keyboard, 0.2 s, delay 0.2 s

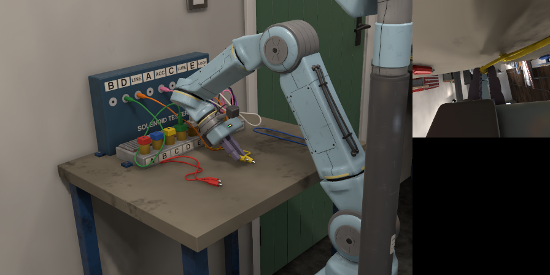R 52 469 1137, 57 73 -38, 56 -2 83, 11. Camera 504, -2 34 94, 100 5 0

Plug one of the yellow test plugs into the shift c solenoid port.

> a19 r21 s6 i12 e11 j4 x11
